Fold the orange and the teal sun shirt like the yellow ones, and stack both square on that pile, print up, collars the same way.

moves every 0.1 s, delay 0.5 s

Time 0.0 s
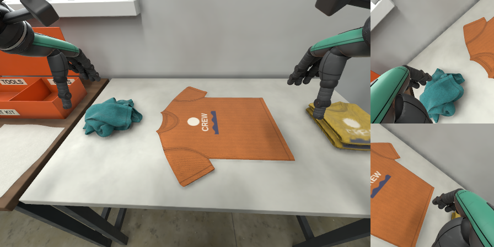C544 R559545319501600500512500599096t515488623i521606624m504606625r487607622l472604602e607556259 L435548334500600500488500401096t515512623i521394624m504394625r487393622l472396602e395566274 E507532

hold
E490501
E466503
E432505
E401508
E381510
E378510
E392509
E421506
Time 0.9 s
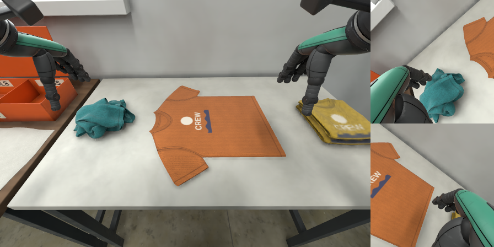C545 R548545325501600500500500600096t515488623i521606624m504606625r487607622l472604602e602556272 L423548326500600500500500400096t515512623i521394624m504394625r487393622l472396602e390566262 E500533

hold
hold
hold
hold
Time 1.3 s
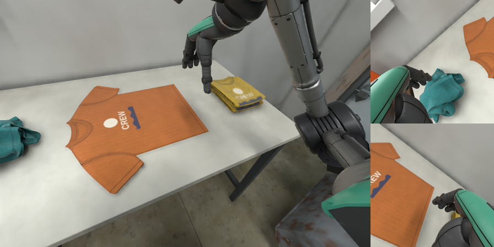C545 R496545338501600500453500588096t515488623i521606624m504606625r487607622l472604602e569556317 L385548279500600500547500412096t515512623i521394624m504394625r487393622l472396602e387566207 E471535

hold
hold
hold
E506507
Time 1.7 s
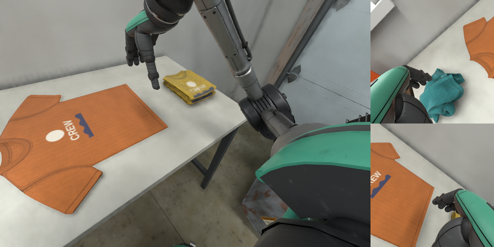C545 R479545337501600500440500580096t515488623i521606624m504606625r487607622l472604602e554556327 L379548262500600500560500420096t515512623i521394624m504394625r487393622l472396602e391566190 E462536

E523530
E547561
E568589
E576599
E568588
E545559
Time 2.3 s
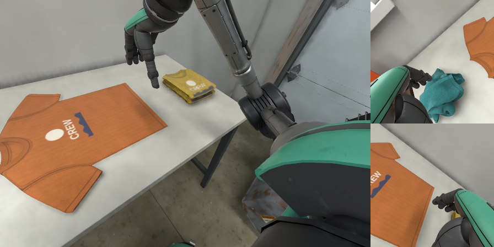C547 R482545338501600500442500581096t515488623i521606624m504606625r487607622l472604602e557555326 L380547265500600500558500419096t515512623i521394624m504394625r487393622l472396602e390565194 E464538

hold
hold
hold
hold
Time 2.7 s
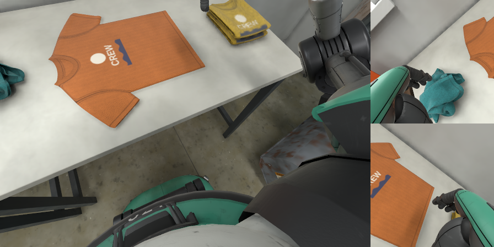C571 R513538345501600500467500594096t515488623i521606624m504606625r487607622l472604602e582548312 L394541304500600500533500406096t515512623i521394624m504394625r487393622l472396602e384559232 E480560

hold
hold
E501499
E506483
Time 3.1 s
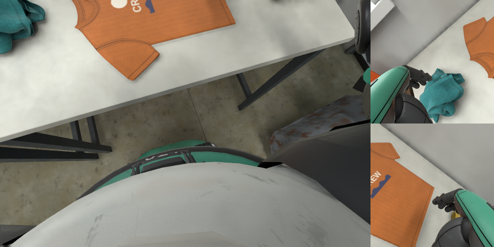C577 R521537345501600500475500597096t515488623i521606624m504606625r487607622l472604602e587547307 L400539314500600500526500403096t515512623i521394624m504394625r487393622l472396602e384557243 E485566

E516455
E528424
E535404
E535403
E528425
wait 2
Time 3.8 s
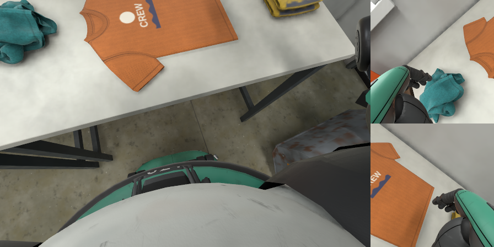C569 R527538341501600500480500598096t515488623i521606624m504606625r487607622l472604602e591549299 L405541316500600500520500402096t515512623i521394624m504394625r487393622l472396602e385559246 E488557

hold
hold
hold
hold
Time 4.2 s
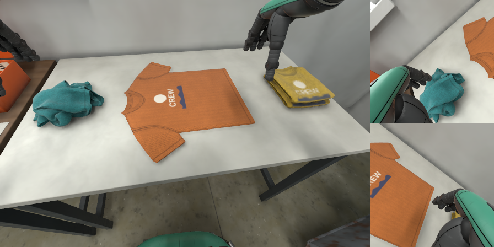C549 R541544330501600500493500600096t515488623i521606624m504606625r487607622l472604602e599554280 L416546321500600500507500400096t515512623i521394624m504394625r487393622l472396602e388564255 E496537

hold
R501508514t500504501i500495501m500495500r500495500l500497502e507495496 L508508513t500495501i500505501m500505500r500505500l500503502e497495500
R502517528500499500500t500510501i500490501m500489500r500490500l500492504e513491492 L516516526500499500500t500490501i500510501m500511500r500511500l500508504e495489502
R504522534t500511501i500488501m500488500r500488500l500491504e511492493 L520520531t500489501i500512501m500512500r500512500l500509504e496487505
R504522534500499500500t500513500i500488500m500488500r500488500l501492504e504499497 L520520531500499500500t500487500i500512500m500512500r500512500l501508504e499489508
R504521534501499501500t500512500i500489500m500488500r500488500l501494503 L519519531501498499500t500488500i500511500m500512500r500512500l501506503e507496513
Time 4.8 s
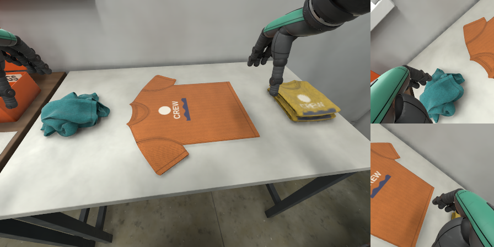C548 R542544329501600500494500600096t515488623i521606624m504606625r487607622l472604602e599555279 L417547322500600500506500400096t515512623i521394624m504394625r487393622l472396602e388565256 E496536

R504521534501498501500t500512500i500489500m500488500r500488500l500491503 L519519531t500488500i500511500m500512500r500512500l500509503
R503521534t500505500i500498500m500499500r500494500l500492502 L520520531501499500500t500495500i500502500m500501500r500506500l500508502
R503521534501499500500t501517499i500492500m500496500r500495500l500492500 L520519531t501483499i500508500m500504500r500505500l500508501
R503522534501499500500t500503500i500497500m500496500r500497500l500501499 L520519531501499500500t500497500i500503500m500504500l500499499
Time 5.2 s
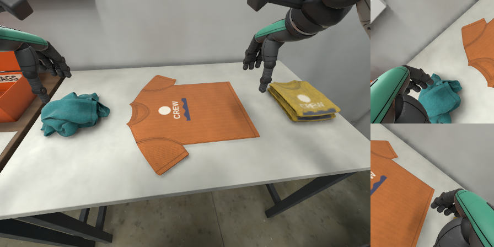C548 R544552342501600499493501600078t515500624i521593626m504594625r488594622l472595607e603552277 L425555334499600499507499400078t515500624i521407626m504406625r488406622l472405607e387560258 E496536

R504522534501499500500t500509499i500494499m500495499l500499498e486509507 L520519531t500489499i500507499l499500498
R504521534501499500500t499496500i500500499m500497500 L520519531501498500500t499505500i500500499l499499499
R503521534501499500500i500501500 L520519531i500499500l500501499
R503522534501499500500 L520520531l500499499
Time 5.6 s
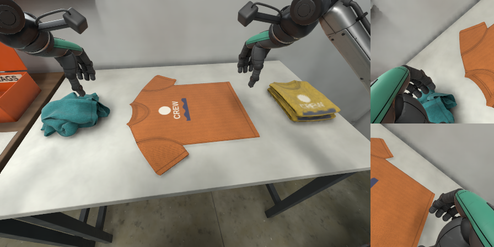C548 R545561357500600499491501600058t515512624i521584626m504586625r488584622l473584611e599554279 L433563347499600500509500400058t515488624i521416626m504414625r488417622l473417611e394562266 E496536

R504522534501499500500 L520519531501499500500l500499499
R504521534501499500500t500499500 L520519531
R503521532 L519518530501499500500
R501520522 L514518521
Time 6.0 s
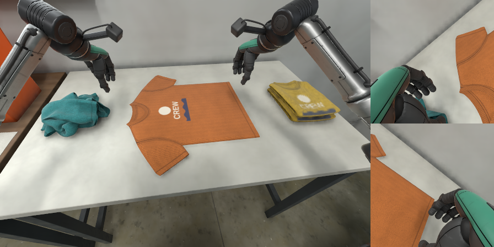C548 R547571372500600499489501599049t515516624i521580625m504580625r488581622l473583609e593557283 L441572361500600500511500401049t515484624i521420625m504420625r488419622l473418610e403563273 E496536

R500517512 L509516512
R500516507 L506516508
R500516506 L505516507
R499517507 L505517507
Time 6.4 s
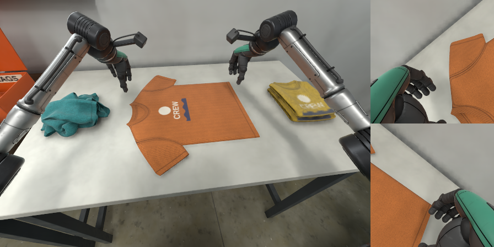C548 R548580386500600499487501599052t515514624i521581625m504580625r488581622l473583609e585557288 L449580374500600499512499401052t515487624i521419625m504420625r488419622l473417609e414562280 E496536

R499517507 L505516507
R499516507 L506516507
R499515506 L505515507
R500509504 L503509504
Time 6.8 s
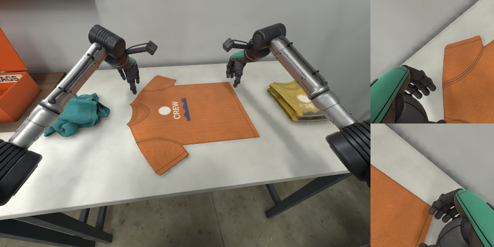C548 R548588390500600500487500599052t515514624i521581625m504580625r488581622l473583609e582558289 L452588378500600500512500401052t515487624i521419625m504420625r488419622l473417609e418564282 E496536

hold
hold
hold
hold
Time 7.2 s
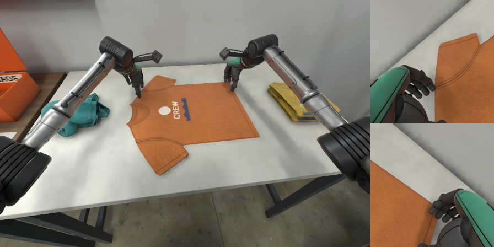C548 R548595393500600500487500599052t515514624i521581625m504580625r488581622l473583609e579559290 L455595381500600500513500401052t515487624i521419625m504420625r488419622l473417609e422565282 E496536

hold
R500504499 L501504499500499499500
R500508499 L502508498
R501510499 L502509498
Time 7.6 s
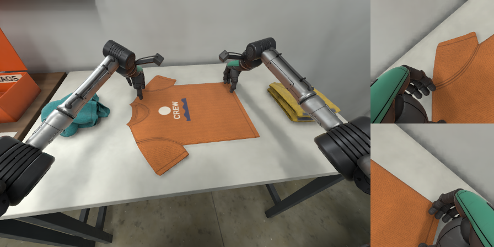C548 R548595394500600500487500599052t515514624i521581625m504580625r488581622l473583609e578559290 L455596382499600500513500401052t515487624i521419625m504420625r488419622l473417609e422565282 E496536

R501509499500499501500 L502508498
R500505499 L501505498
R500501500500500500500
hold
hold
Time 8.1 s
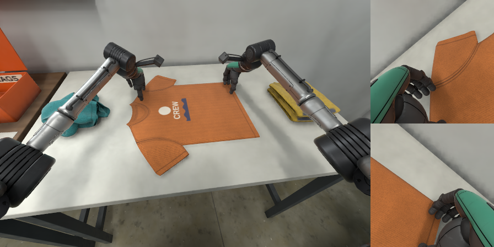C548 R548598394500600500487500599052t515514624i521581625m504580625r488581622l473583609e578561290 L456598381500600500513500401052t515487624i521419625m504420625r488419622l473417609e422566282 E496536

R500500499
R500501499 L500501500
R500502500 L500503500
R500503500 L500503500
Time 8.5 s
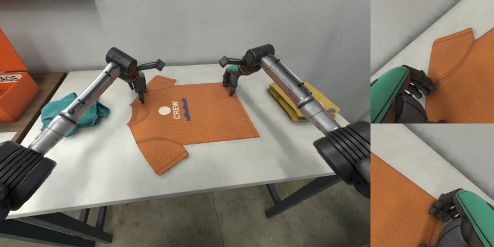C548 R548600394500600500487500599052t515514624i521581625m504580625r488581622l473583609e578561289 L456600381500600500513500401052t515487624i521419625m504420625r488419622l473417609e422567281 E496536

R500504500 L500503500
L500504500
Rm500501500 L500504500
R500504500i500499500
L500505500
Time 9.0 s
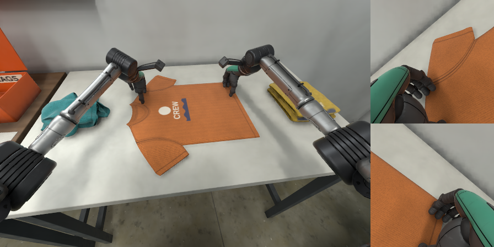C548 R548600394500600500487500599052t515514624i521581625m504580625r488581622l473583609e578561289 L456601381500600500513500401052t515487624i521419625m504420625r488419622l473417609e422567281 E496536

R500505500t501499501 Li500501500
Lt501500500
L500504500
R500505500m500501501 Lt501500501
Lm500499500
hold
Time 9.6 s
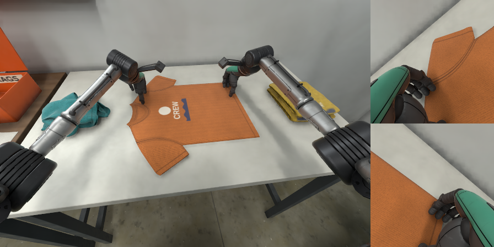C548 R548600394500600500487500599051t515514625i521580625m504580625r488581622l473583609e578561290 L456601381500600501513501401052t515487624i521420625m504420625r488419622l473417609e422568281 E496536

hold
Rt501505500i500495500m500495500r500495500l500494500 Lt501495500i500505500m500504500r500505500l500505500
hold
Ri500495500m500495500r500495500l500494500 Li500505500m500505500r500505500l500505500
Rt500505500i500495500m500495500r500495500l500494500 Lt500495499i500505500m500505500r500505500l500505500
R501504500t500505500i500495500m500495500r500495500l500494500 Li500505500r500505500l500505500
Ri500495500m500495500r500495500l500494500 Lt500495500i500505500m500504500r500505500l500505500
R501505501t500506500i500495500m500495500r500495500l500495500 L500505500t500496500i500505500m500504500r500505500l500505500
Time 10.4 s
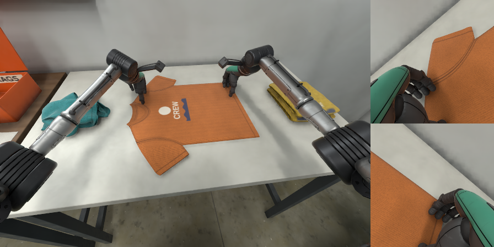C548 R548600394500600500487500599049t515514625i521578625m504578625r488579622l473580609e578561290 L456601381500600500513500401049t515486625i521422625m504421625r488421622l473420609e422567281 E496536

Rt500506499i500495500m500495500r500495500l500495500 Lt500496500i500505500m500504500r500505500l500505500
Rt500507499i500495500m500495500r500495500l500496500 Lt500495500i500505500m500504500r500505500l500505500
Rt500507500i500494500m500495500r500495500l500495500 Li500505500m500504500r500505500l500505500
Rt500505500i500494500m500495500r500495500l500496500 Lt500495500i500505500m500504500r500505500l500505500
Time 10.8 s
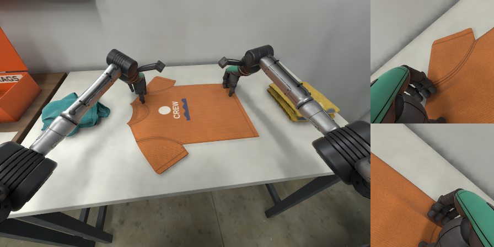C548 R548600394500600500487500599039t515518625i521572625m504572625r488572622l473572609e578561290 L456601381500600500513500401040t515481624i521427625m504427625r488427622l473426609e422567281 E496536

Rt500505500i500494500m500495500r500495500l500496500 Lt500495500i500505500m500504501r500505500l500505500
R500505500t500506500i500494500m500495500r500495500l500496500 Lt500494500i500505500m500504501r500505500l500505500
Rt500506500i500494500m500495500r500495500l500496500 Lt500494500i500505500m500504500r500505500l500505500
Rt500506500i500494500m500495500r500495500l500496500 Lt500494500i500506500m500505500r500505500l500505500
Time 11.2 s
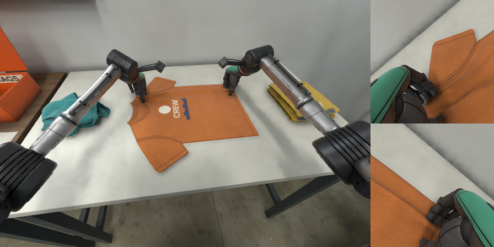C548 R548600394500600500487500599028t515523624i521567626m504566625r488566622l473566609e578561290 L456601381501600501513501401032t515478624i521432625m504431625r488433622l472432609e422568281 E496536

Rt500507499i500494499m500495500r500495500l500496500 Lt500494500i500506500m500505500r500505500l500505500
Rt500507499i500493499m500495500r500494500l500496500 Lt500494500i500506500m500505500r500505500l500505500
Rt501507499i500494499m500495500r500494500l500496500 Lt500494500i500506500m500505500r500505500l500505500
Ri500495500m500495500r500494500l500496500 L499504500t500493500i500506500m500505500r500505500l500505500
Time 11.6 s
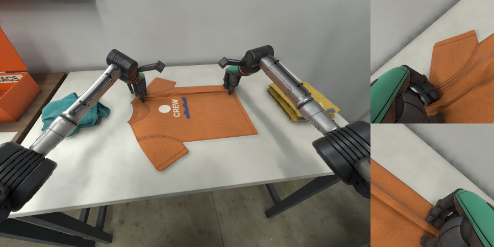C548 R548600394500600500487500599017t514528625i521560626m504560625r488560622l473561609e578561290 L456601381501600501513501401022t515474625i521438626m504437625r488439622l472438609e422568281 E496536

Rt500505500i500495499m500495500r500494500l500496500 Lt500493499i500507499m500505500r500506500l501505500
Rt500501500i500495499m500495500l500495500 L499505501t500492499i500507498m500505500r500505500l501504500
Rt501509498i499495498m500498499l500496500 Lt500496499m500506499
Rt503524491i498487495m501494496 Li500503499m500506499
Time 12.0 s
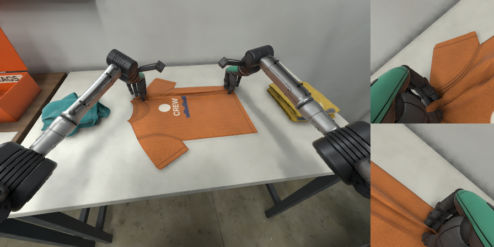C548 R548600394500600500487500599005t515533624i521553625m504554625r488554622l472556609e578561290 L456601381501600501513501401010t515468625i521444626m504442625r488445622l472444609e422568281 E496536

Rt505537483i497480491m501490494 L500505500t500493498i500502499m500502499l500501500
Rt505540480i498478489m501489494 Lt501479494i499509497m500504498
Lt503466486i498516493m500507496
Rm500488494 Lt505458478i497522489m501510494
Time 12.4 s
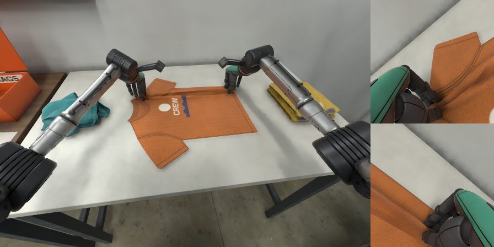C548 R548600394500600500487500599002t515533625i521550626m504550626r488547622l472551609e578561290 L456601381501600501513500401004t515467626i521449626m504447626r487452622l473450609e422567281 E496536

Lt505458478m501511494
hold
Rt505539479i497477488m503489494
Rt505539480
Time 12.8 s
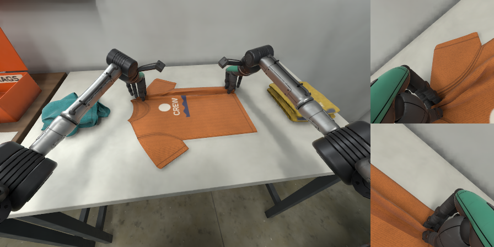C548 R548600394500600500487500599000t515535625i521549625m505551626r488547622l472549609e578561290 L456601381500600500513500401002t515466625i522449626m504449626r487452622l473451609e422567281 E496536

hold
Rm500489494
hold
hold
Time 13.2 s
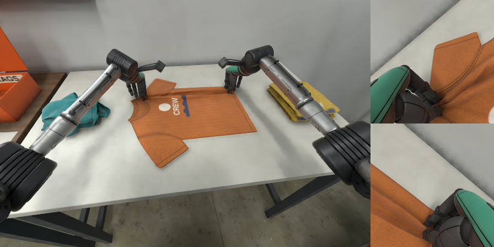C548 R548600394500600500487500599000t515536625i521550626m502548625r488547622l472549609e578561290 L456601381500600501513500401001t515464625i522449626m504449626r487452622l473451609e422568281 E496536

hold
hold
hold
hold
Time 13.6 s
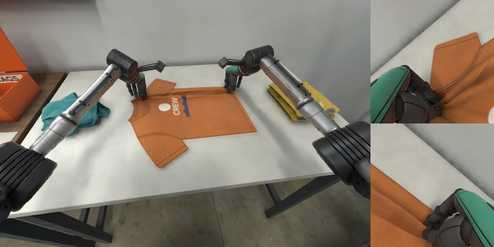C548 R548600394500600500487500599000t516536625i522551626m507550626r488547622l472549609e578561290 L456601381500600501513500401001t515464625i522449626m503449625r487452622l473451609e422568281 E496536

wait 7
R500503501 L499502501
R500500501 L499499501
R500497500 L499497501
R501494500 L499494500i497523489
R500492500 L499493500
R500491500 L500492500
R500488500502500500500 L500488500501500501500
R500484501504500500500 L500483501503500501500
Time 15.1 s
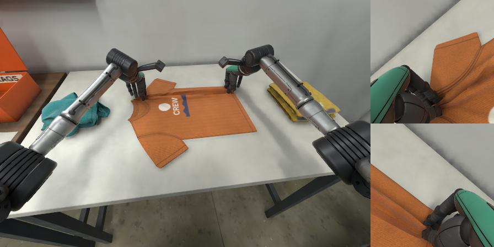C548 R548600394500600500487500599000t517536625i522551626m508550626r488547622l472549609e578561289 L456600381500600500513500401000t515464625i522448626m503449626r487452622l473451609e422567281 E496536

R500482501504500500500 L499480501504500501500
R501481501504500501500 L500480500505500501500
R501481501505500501500 L500481501505500500500
R500481501505500501500 L500482501504500500500
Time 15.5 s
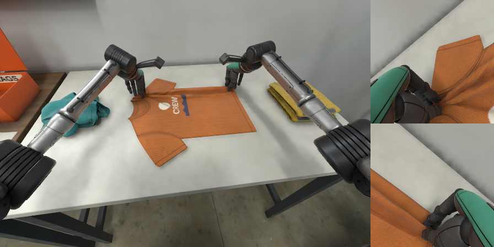C548 R548596394500600500487500599000t517536625i522551626m508550626r488547622l472549609e579560290 L456597381500600500513500401000t515463625i521448626m503449626r487452622l473451609e422566282 E496536

R500481501504500501500 L500481501504500501500
R500481501504500500500 L500481501505500501500
R500482500505500500500 L499480501505500500500
R500481500505500501500 L499481501504500500500
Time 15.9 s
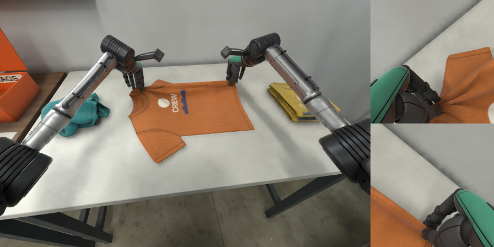C548 R548589394499600507487493599000t517536625i522551626m508550626r488547622l472549609e581559289 L456589382499600507513507401000t515463625i521448626m503449626r488452622l473451609e421565282 E496536

R500482501504500501500 L500481501504500501500
R500482501504500501500 L500483501504500501500
R500489501 L500489500
R500496500501500500500 L500496500501500500500
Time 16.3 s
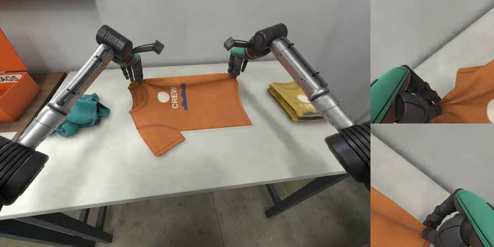C548 R548580395499599514487486598000t517536625i522551626m508550626r488547622l472549609e583558288 L456581383498599514513514402000t515463625i521448626m503449626r488452622l473451609e419564282 E496536

hold
hold
hold
hold
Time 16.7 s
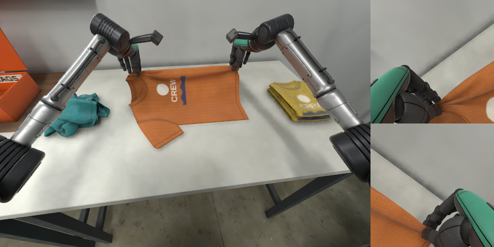C548 R548573396497598520487480597000t517536625i522551626m508550626r488547622l472549609e584557288 L455573383497598519513520403000t515463625i521448626m503448626r487452622l473451609e419562282 E496536

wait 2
R500491503503500500500 L500490503503500501500
R500481506505500500500 L500481506505500501500
R500476508506500501500 L500477507506500501500
R500477508506500501500i496476488 L499478507506500501500
R500478507506500501500 L499477507507501501500e497492503
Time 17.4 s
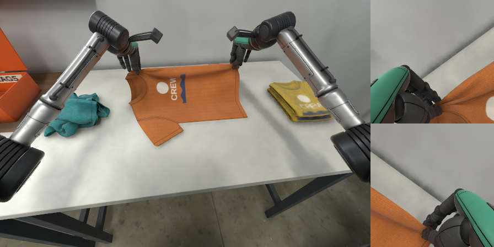C548 R548573396497598520487480597000t517536625i522551626m508550626r488547622l472549609e584558288 L455573383497598520513520403000t515463625i521448626m503448626r488452622l473451609e419562282 E496536

R500477507507500501500 L499477507507501500500e497491503
R500478508507500501500 L499478507506500500500e500492503
R500478508506500501500 L500477508506500501500e502492504
R500478507506500501500 L500479507506500501500
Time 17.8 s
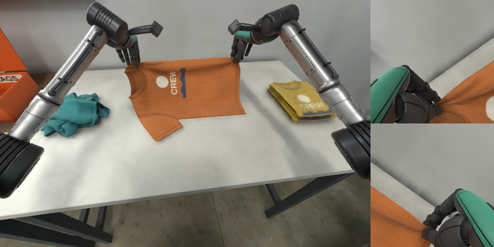C548 R548565399497596527488473595000t517537625i522551626m508550626r488547622l472549609e583555290 L455565386496596526513527404000t515463625i521448626m503448626r488452622l473451609e419559284 E496536

R500478507506500501500 L500478507507500501500
R500477508506500501500 L499478507507500501500
R500477508507500501500e499490504 L499478507506500501500
R500478507507500500500 L499477508506500501500
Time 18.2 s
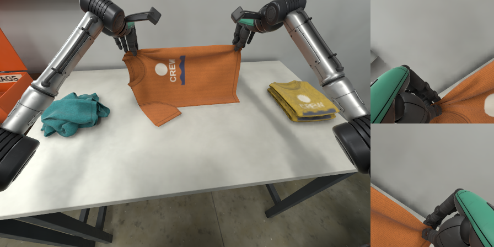C548 R548555403495593536488464592000t517537625i522551626m508550626r488547622l472549609e583553291 L455555390496593535512536407000t515463625i521448626m503448626r488452622l473451609e419556286 E496536

R500478507506500500500 L500478508506500501500
R499480509506500501500 L499479509506500500500
R499480512506500501500 L498480512506500500500
R498481513506500501500 L498480513507500501500
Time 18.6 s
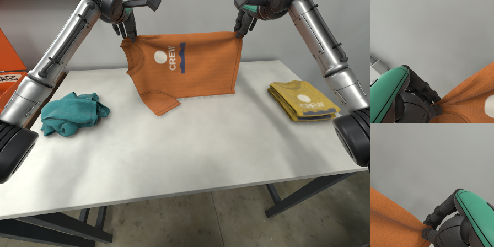C548 R548545406494590544488456589000t517537625i522551626m508550626r488547622l472549609e582549292 L455546393494590544511544411000t515463625i521447626m503448626r488452622l473451609e420552287 E496536

R498480513506500501500 L498481513507500501500
R498481513506500501500 L498481513506500501500
R499480513506501501500 L498481513506500501500
R499481513506501501500 L498480512506500501500
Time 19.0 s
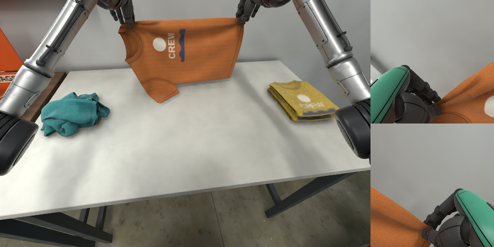C548 R548536411493585552489448584000t517537625i522551626m508550626r488547622l472549609e579546294 L454536398494586551511552415000t515462625i521447626m503448626r488452622l473451609e422548289 E496536

R499481513507500500500 L498481512506500501500
R498481512507500500500 L498480513507500501500
R498481512506500501500 L498481513507500500500
R498481513506500501500 L499481513506500500500
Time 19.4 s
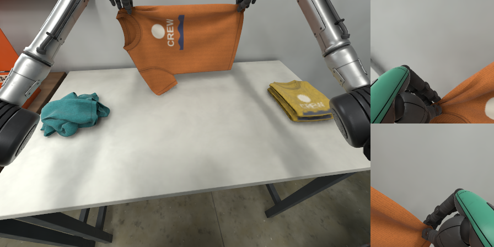C548 R547528417492581559489441580000t517537625i522551626m508550626r488547622l472549609e575540297 L454528404492581559510559420000t515462625i521447626m503448626r488452622l473451609e425544290 E496536

R498482512506500501500 L498482512506500501500
R499489507 L499488507
R500496502
hold
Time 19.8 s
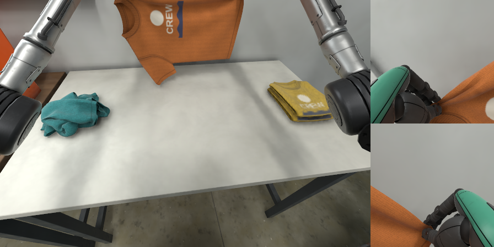C548 R546520423492575566490434574000t517537625i522551626m508550626r488547622l472549609e569534299 L453519410492575566509566426000t515462625i521447626m503448626r488452622l473451609e428539292 E496536

hold
hold
hold
hold
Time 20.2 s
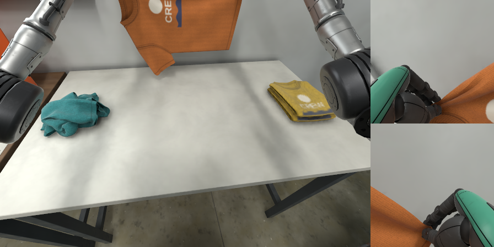C548 R546514427491571570491429570000t517537625i522551626m508550626r488547622l472549609e565529299 L452514415491571570508571430000t515462625i521447626m503448626r488452622l473451609e431535293 E496536

L499499499
hold
hold
hold
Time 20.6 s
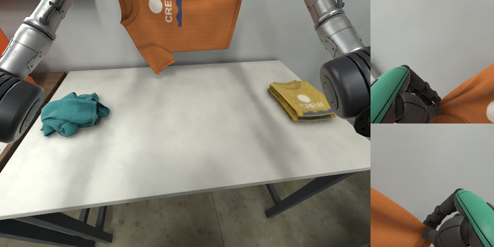C548 R546514427491571570491429570000t517537625i522551626m508550626r488547622l472549609e565529299 L452514415491571570508571430000t515462625i521447626m503448626r488452622l473451609e431535293 E496536

hold
hold
hold
hold
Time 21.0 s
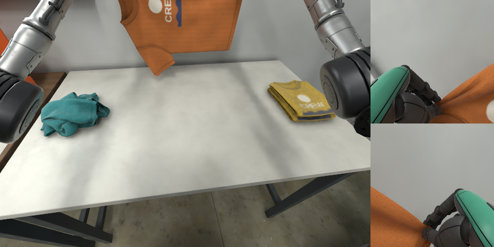C548 R546514427491571570491429570000t517537625i522551626m508550626r488547622l472549609e565529299 L452514415491571570508571430000t515462625i521447626m503448626r488452622l473451609e431535293 E496536

hold
hold
hold
hold
